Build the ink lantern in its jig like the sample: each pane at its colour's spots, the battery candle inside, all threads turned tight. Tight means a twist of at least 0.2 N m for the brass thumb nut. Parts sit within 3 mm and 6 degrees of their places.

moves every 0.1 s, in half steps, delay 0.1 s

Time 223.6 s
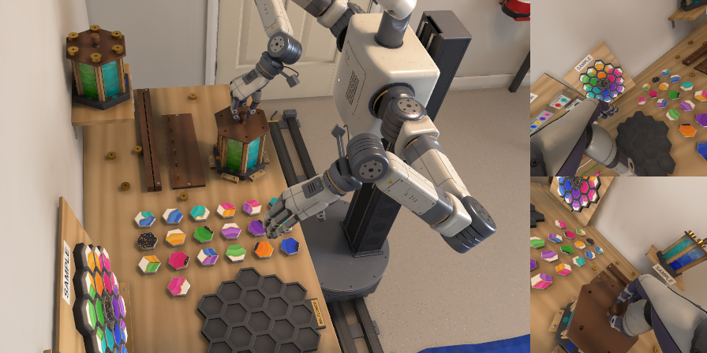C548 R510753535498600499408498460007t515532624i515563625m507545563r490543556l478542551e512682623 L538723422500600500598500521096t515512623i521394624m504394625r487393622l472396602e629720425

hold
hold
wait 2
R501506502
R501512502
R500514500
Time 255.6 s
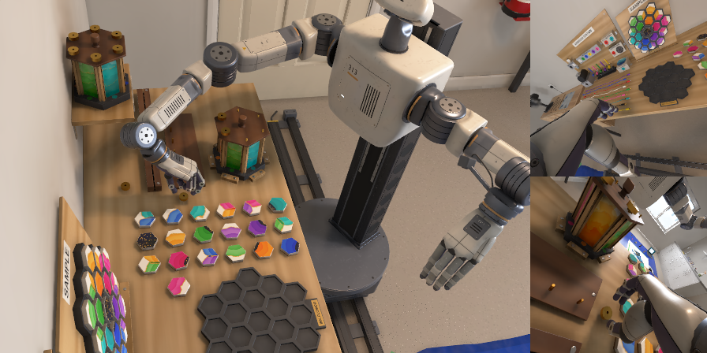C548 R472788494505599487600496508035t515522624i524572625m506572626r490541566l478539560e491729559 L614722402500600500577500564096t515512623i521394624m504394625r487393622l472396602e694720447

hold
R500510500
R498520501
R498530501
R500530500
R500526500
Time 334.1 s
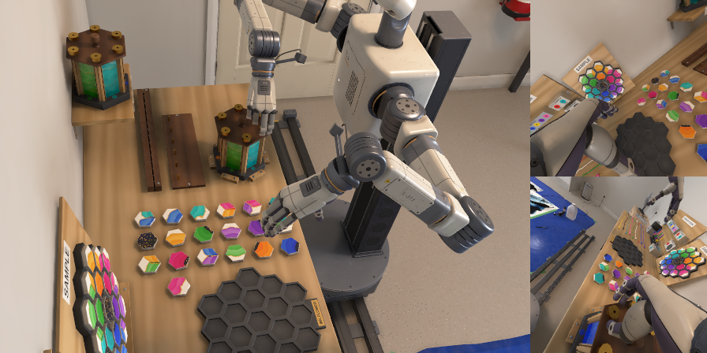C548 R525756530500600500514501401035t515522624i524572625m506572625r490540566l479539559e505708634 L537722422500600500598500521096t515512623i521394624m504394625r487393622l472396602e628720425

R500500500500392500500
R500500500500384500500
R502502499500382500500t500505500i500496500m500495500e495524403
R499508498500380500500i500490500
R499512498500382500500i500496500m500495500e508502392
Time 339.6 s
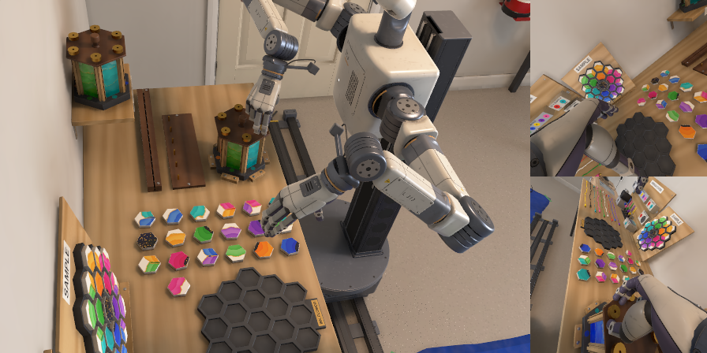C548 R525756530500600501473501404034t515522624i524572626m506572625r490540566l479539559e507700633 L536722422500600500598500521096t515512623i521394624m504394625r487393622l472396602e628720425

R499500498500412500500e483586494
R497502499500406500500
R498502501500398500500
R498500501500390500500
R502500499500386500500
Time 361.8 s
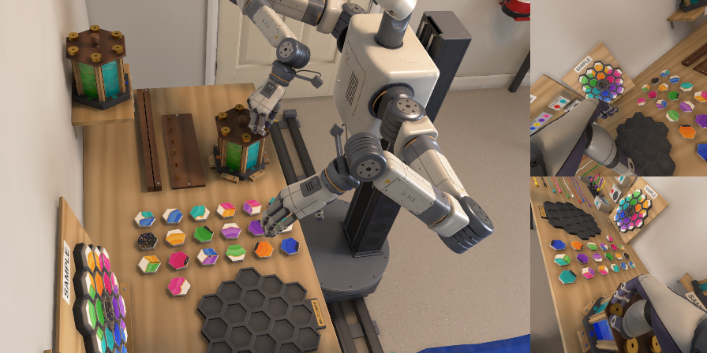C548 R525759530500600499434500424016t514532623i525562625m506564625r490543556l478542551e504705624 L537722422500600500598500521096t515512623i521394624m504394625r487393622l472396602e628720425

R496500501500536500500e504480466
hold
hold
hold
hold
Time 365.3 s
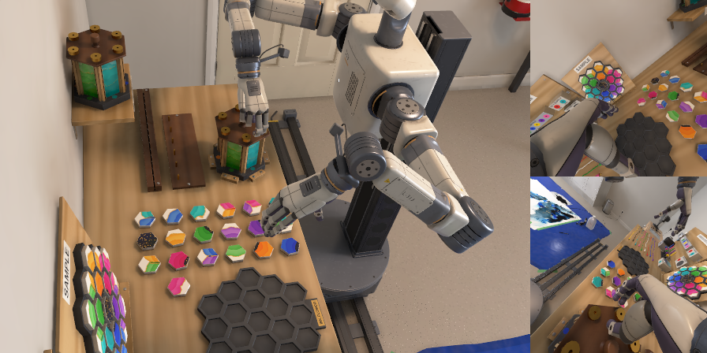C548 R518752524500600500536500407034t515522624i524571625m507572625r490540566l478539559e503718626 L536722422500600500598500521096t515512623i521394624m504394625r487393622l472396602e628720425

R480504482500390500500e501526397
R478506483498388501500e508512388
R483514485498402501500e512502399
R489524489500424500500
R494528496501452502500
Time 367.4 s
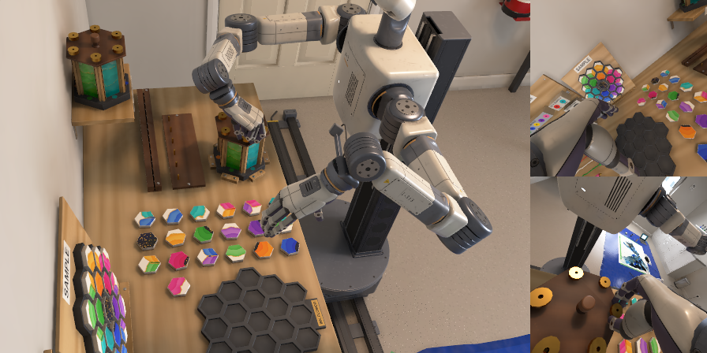C548 R513759520500600500599500483019t516529624i524562625m506563625r491540560l479540555e505727597 L536723422500600500598500521096t515512623i521394624m504394625r487393622l472396602e628721425

Rr499501498l500501498
Rm500497499l500501498
R502500499500508500500
R502500499500530500500r500501499l500501499
R502500499500556500500
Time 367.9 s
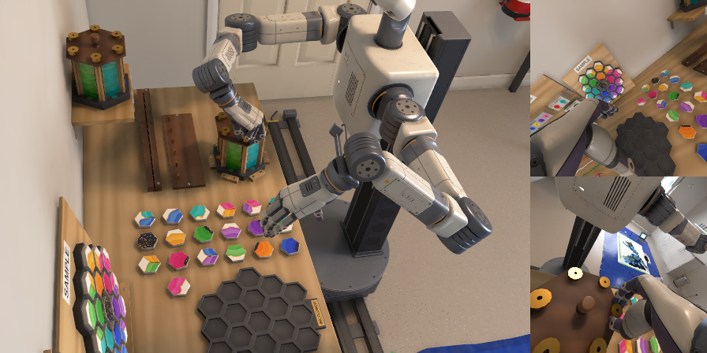C548 R513759520500600500598500480019t515529624i524562625m507563625r490541557l479541552e505727597 L536723422500600500598500521096t515512623i521394624m504394625r487393622l472396602e628721425

R502500499500584500500e487502578
R502500499500604500500r500501499
R503500501498612501500
R503500501498614501500t501511497i499497499m499495498r500501499e497472587
R500500500497606499500
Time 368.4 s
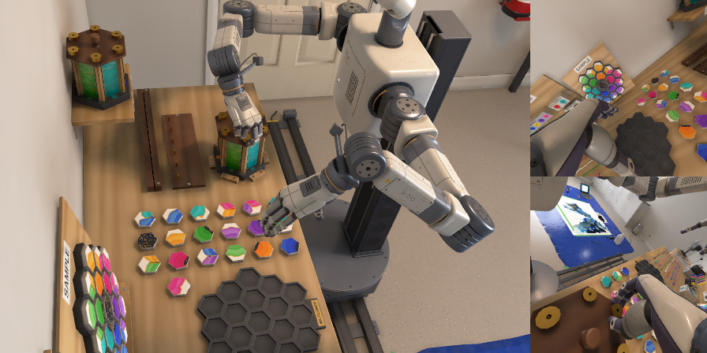C548 R513759520499600501555501416019t514529624i524562625m507563625r490542556l478541551e502727615 L536722422500600500598500521096t515512623i521394624m504394625r487393622l472396602e628720425

R500500500499600498500
R500500500500596500500
R500500500500596500500e503460501
R500500500500600500500
R500500500500604500500
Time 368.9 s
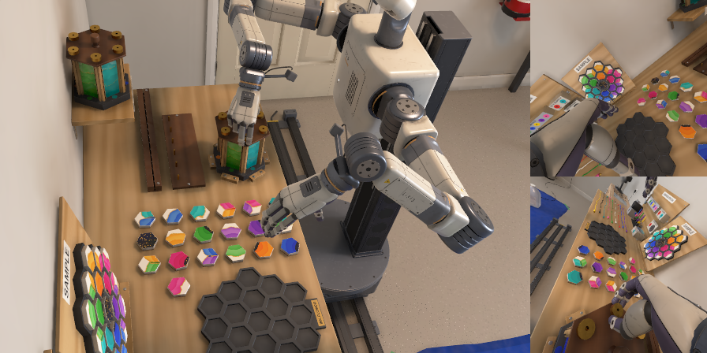C548 R513759520500600500474500404018t515530624i523562625m506564625r490542556l478541551e502716625 L537722422500600500598500521096t515512623i521394624m504394625r487393622l472396602e628720425

R500500500500608500500
R500500500500614500500t502508498i499496499m500493498
R500500500502616499500e512472397
R500500500503618501500e520466390
R502500499503616501500e533444391
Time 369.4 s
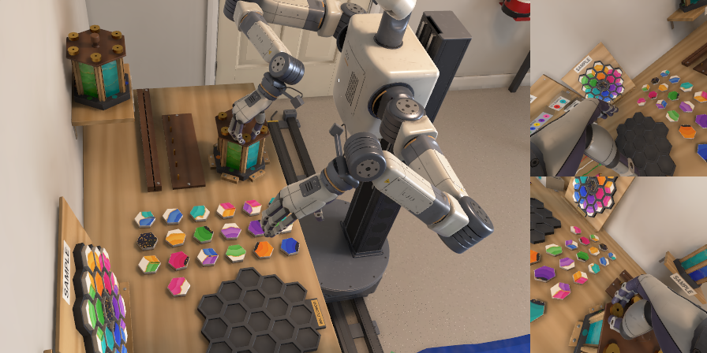C548 R513759520501600499410500456018t515530624i523563625m506564625r490542556l478541551e504709609 L536722422500600500598500521096t515512623i521394624m504394625r487393622l472396602e628720425

R503500501503616501500e538452398
R503500501502610499500t500505499i500497500m500496499e536468411
R503500501504592499500t500501500i500499500m500499500e533476429
R503500501502564499500t500498500i500502500m500502500
R503500501502534499500t500496500i500504500m500504500
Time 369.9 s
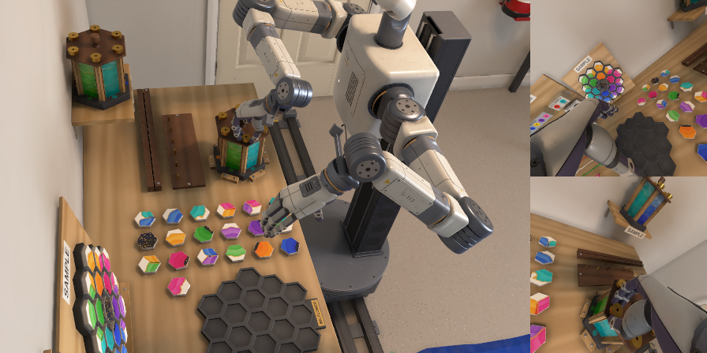C548 R513759520499600500413500549020t515529624i523563625m506564626r490542556l478541551e511700587 L536723422500600500598500521096t515512623i521394624m504394625r487393622l472396602e628720425

Rt500493500i500507500m500507500r500499501l500499501
Ri500508500m500507500r500497503l500499504
Ri500505500m500504500r500498506l500499503
Ri500502500l501499506
Rr500500503
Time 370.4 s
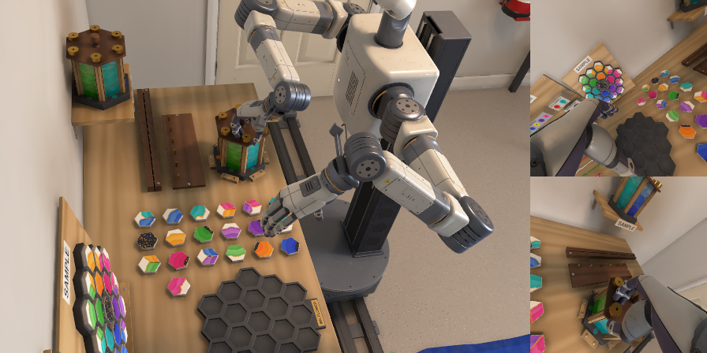C548 R513759520500600500418500557034t515522624i523572625m506572625r490540559l478540554e513700583 L536722422500600500598500521096t515512623i521394624m504394625r487393622l472396602e628720425

Rr500500502l501499504
R500500500500482500500r500500502l500500502
R498500501500458500500r500500502
R498500501499426498500r500500502l500500501
R498500501499404498500r500500502e478486575
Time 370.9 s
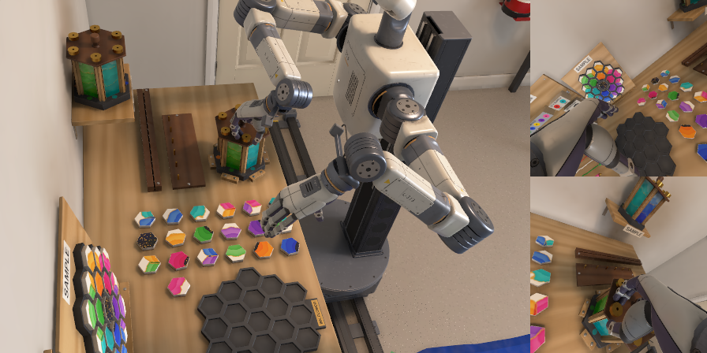C548 R513759520500600500409500541035t515522624i523572625m506571625r490540564l479539559e512699586 L537723422500600500598500521096t515512623i521394624m504394625r487393622l472396602e628720425

R499500503500392500500
R501500502500390500500
R500500500500388500500e476514606
R500500500499388498500
R498500501499390498500
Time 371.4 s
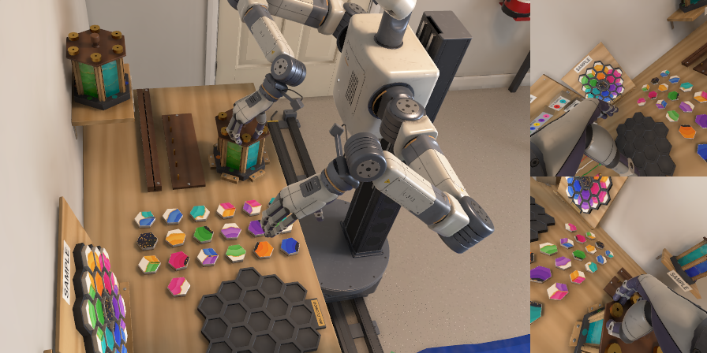C548 R513759520500600501412500452035t515522624i523572625m506571625r490540566l479539560e506699607 L536723422500600500598500521096t515512623i521394624m504394625r487393622l472396602e628720425

R500500500497392499500e489538583
R498500501497400499500e497522563
R498500501497404499500
R497500499499410498500
R497500499499412498500
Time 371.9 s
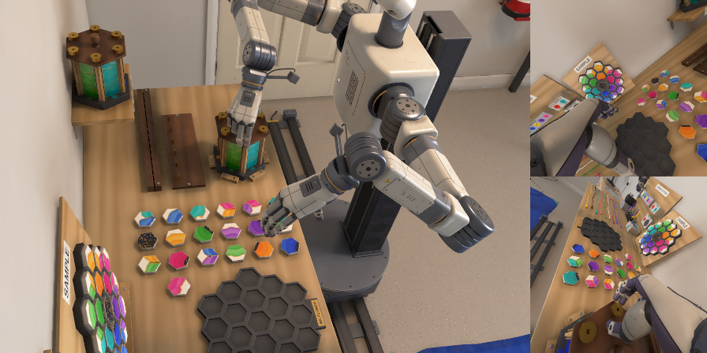C548 R513759520500600500481500402035t515522624i523572625m506571625r490540566l479539560e504705625 L537722422500600500598500521096t515512623i521394624m504394625r487393622l472396602e628720425

R499500498500410500500e489578483
R500502500500402500500
R500502500500396500500
R499500498500390500500
R501500497500388500500t500502500i500498500m500497500
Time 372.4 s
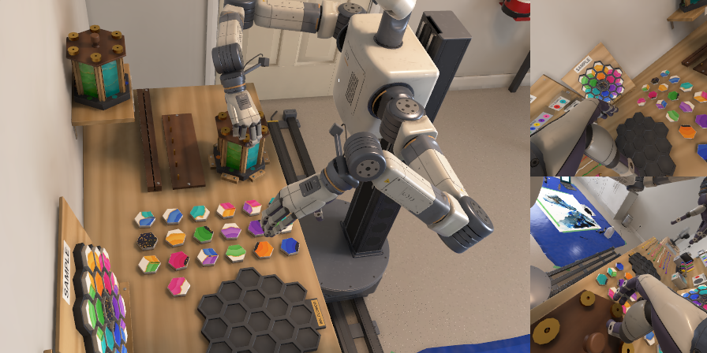C548 R513759520500600501559500419035t515522624i523572625m506571625r490540566l479539560e502722619 L536722422500600500598500521096t515512623i521394624m504394625r487393622l472396602e628720425

R502500499500386500500t500505500i500491500m500495500
R500500500500388500500i500496500m500495500e517494395
R500500500500400500500t500504500i500495500m500495500e520480407
R499500498501422502500t499504500i500496500m500495500e520468430
R500500500501468502500t499504500i500496500
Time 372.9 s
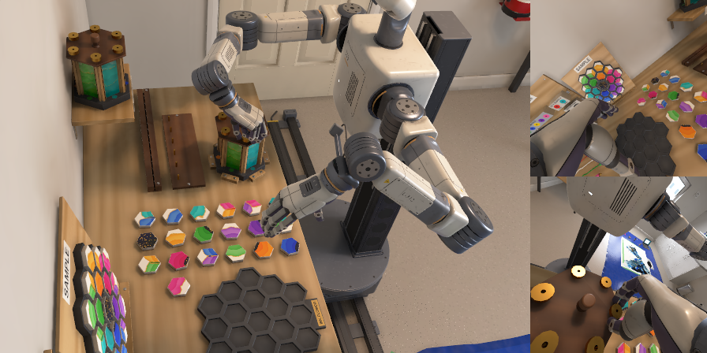C548 R513759520501600500600499496024t516526624i523566625m506565625r490540566l479539560e505724596 L536722422500600500598500521096t515512623i521394624m504394625r487393622l472396602e628720425

R498500501501518502500t499502500i500500499m500499500
R499502503501564502500t500506498i500500499m500499499r500500499l500500499
R499502503501592502500t501509497i499498499m500497498r500500497l501500497
R501500502500608500500e482502603
R501500502500612500500t503509498i500496499m500496498r500500497
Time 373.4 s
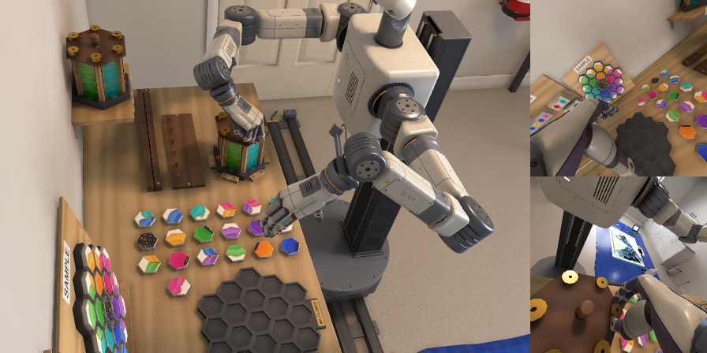C548 R513759520499600501592501462019t514529624i523564625m506563625r490540564l479539558e504723601 L536723422500600500598500521096t515512623i521394624m504394625r487393622l472396602e628720425

R501498502500612500500m500496499r500500497l500500498e494470597
R501498502498614501500l500500498
R503498501498608501500r500500497l500500498
R503498501498598501500i499496499r500500497l500501498
R502498499498592501500
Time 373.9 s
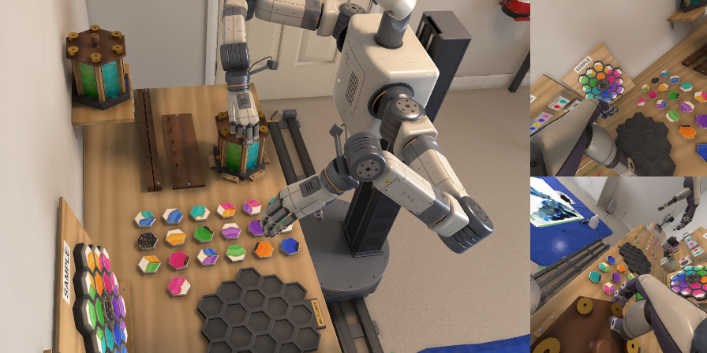C548 R513759520500600501524501403018t514530624i524563625m507563625r490540560l479539555e502716623 L536722422500600500598500521096t515512623i521394624m504394625r487393622l472396602e628720425

R503500501498590501500r500501498l500501498
R504500500498590501500e505470485
R502500499500594500500e500490466
R502500499500604500500t503507498i499495499r499501499l500501498
R502498499501608502500
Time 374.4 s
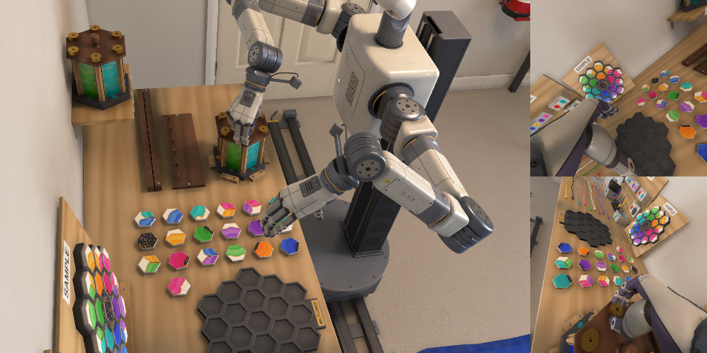C548 R513759520501600500449501414018t514530624i524564625m507563625r491541558l479541552e504706623 L536722422500600500598500521096t515512623i521394624m504394625r487393622l472396602e628720425

R504498499501612502500
R501500497501612502500r500501499e520464396
R502500499501612502500e529460392
R502498499501614502500
R502498499503614501500r500501500
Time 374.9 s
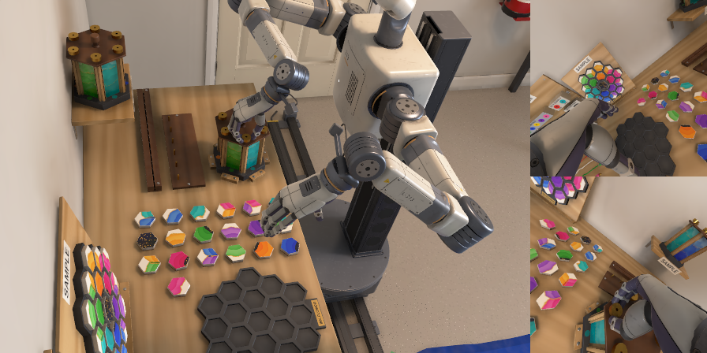C548 R513759520501600499400501490018t514530624i524563625m507562625r490542556l478542551e507698602 L536722422500600500598500521096t515512623i521394624m504394625r487393622l472396602e628720425

R501498497503604501500t501503499i500498499m500498499e527504415
R502498499503582501500t500499500i500500499m500501500r500499500
R502498499501554502500t500497500i500502500m500502500r500499500
Rt500496500i500504500m500504500
R500500500500508500500t501493501i500507501m500508500r500499502l500499502
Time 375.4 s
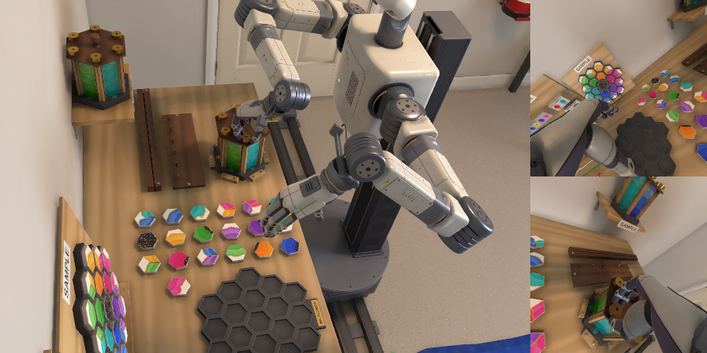C548 R513759520500600500417500556022t514528624i524565625m507565625r490541556l478542551e513699584 L536723422500600500598500521096t515512623i521394624m504394625r487393622l472396602e628720425

Rt501495501r500499503l500499503
Rr500499507l501498506
R500500500500494500500m500501500
R500500500500474500500l500499503
R498500501500448500500r500500502l500500502
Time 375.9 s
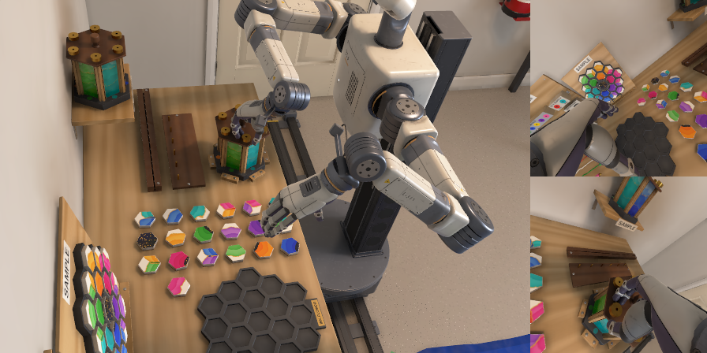C548 R513759520500600500417500555035t515522625i524571626m507572625r490540563l479539557e513699584 L536723422500600500598500521096t515512623i521394624m504394625r487393622l472396602e628720425

R498500501500420500500r500500502l500500502
R498500501500400500500r500500502e478488577
R500500500500390500500r500500502l500500502
R501500502500388500500
R501500502499388498500e477516607
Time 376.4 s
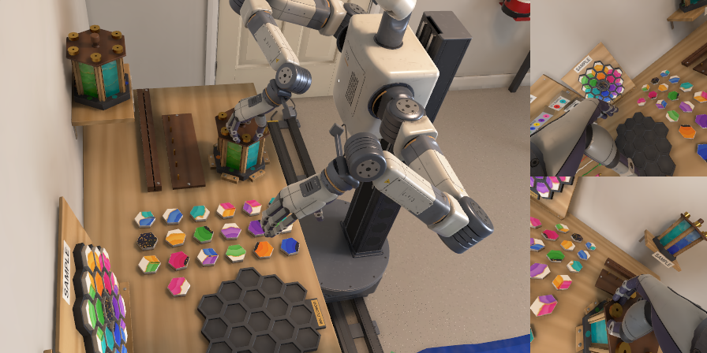C548 R513759520500600501401500483035t515522625i524571626m507572625r490540566l478539559e508697598 L536723422500600500598500521096t515512623i521394624m504394625r487393622l472396602e628720425

R501500502499388498500
R500500500497392499500
R500502500497394499500l501500500e492536574
R497500499497400499500e497522559
R497500499500406500500
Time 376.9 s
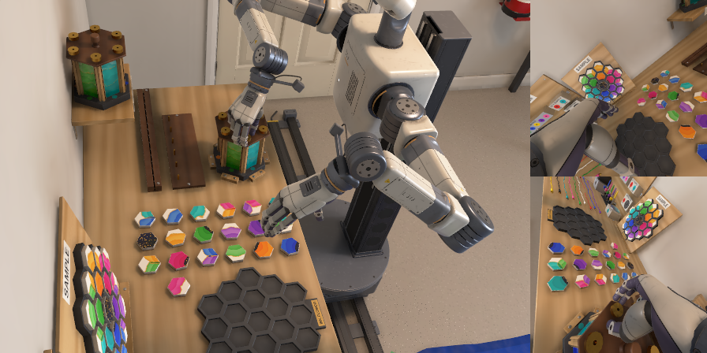C548 R513759520500600501455501410035t515522625i524571626m507572625r490540566l479539560e504704621 L536722422500600500598500521096t515512623i521394624m504394625r487393622l472396602e628720425

R497500499499410498500
R497500499499410498500e489572498
R497500499497408499500e488590481
R500502500500400500500
R500502500500394500500
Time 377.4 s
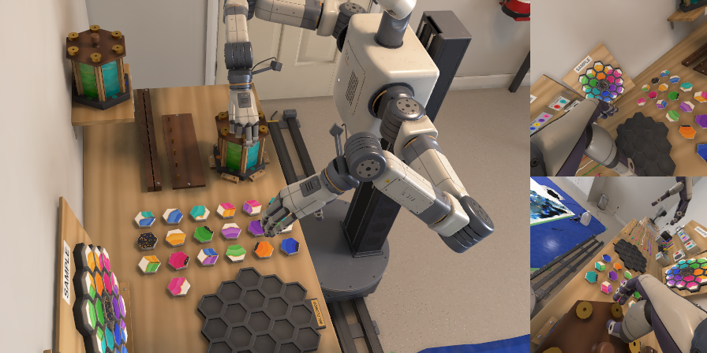C548 R513759520500600500531500405035t515522625i524571626m507572625r490540566l479539560e502717624 L536722422500600500598500521096t515512623i521394624m504394625r487393622l472396602e628720425

R500500500500388500500
R501500497500388500500t500506500i500494500m500495500
R501500497500386500500e513500396
R500500500500390500500t500506500i500494500m500495500
R500500500501406502500t500505500i500495500m500495500e520474413 Le500502500
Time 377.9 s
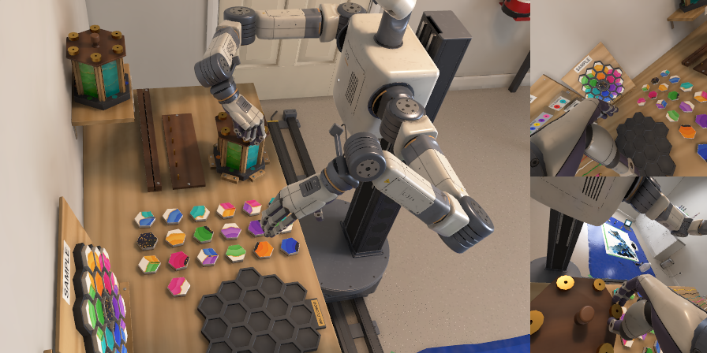C548 R513759520501600500592499461027t515526625i524567626m507568625r490540566l479539560e503726603 L536723422500600500598500521096t515512623i521394624m504394625r487393622l472396602e628720425

R500502500501432502500t500502499i500498499m500499499
R500502500501482502500t500506498i499497499m500498499r500500498l500500498
R500502500501532502500t500510497i499497499m499498499r500500497l500500497
R498500501501576504500e482502571
R500500500501600502500t500510497i500497499m500497499r500500497l501500497
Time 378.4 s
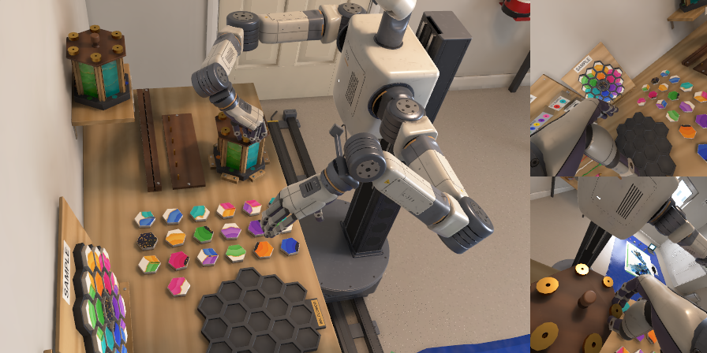C548 R513759520501600500600499491019t516529624i523562625m506564624r490540564l479539558e505723594 L536723422500600500598500521096t515512623i521394624m504394625r487393622l472396602e628720425

R500500500501610502500t501509498i500496499r500500497e483490607
R500500500500614500500l501501498
R500500500500612500500r500500497l500500498
R500500500498612501500t502509498l500500498e502456583
R500498500498604501500
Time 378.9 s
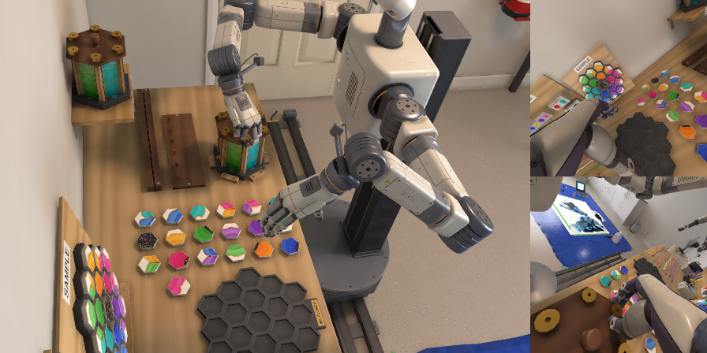C548 R513759520500600501552501415018t515530624i524562625m507564624r490540560l479540554e502721617 L536722422500600500598500521096t515512623i521394624m504394625r487393622l472396602e628720425

R500498500498596501500i499496499m499496499r500501497l500501498
R502500499500590500500
R502500499500590500500
R500500500500592500500t503508498r499501499l500501499e503478480
R500500500500598500500
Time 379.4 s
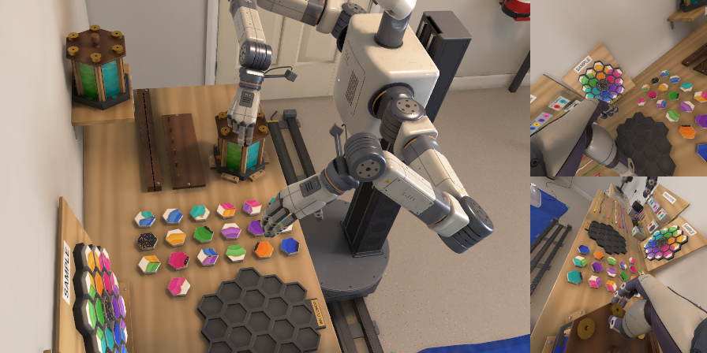C548 R513759520500600501475501403018t515530624i524563625m506564625r491541557l479541552e504706625 L536723422500600500598500521096t515512623i521394624m504394625r487393622l472396602e628720425

R500500500499604498500
R500500500500608500500r500502499
R500500500500612500500
R500500500503614501500e521468393
R500500500502614499500e528468390
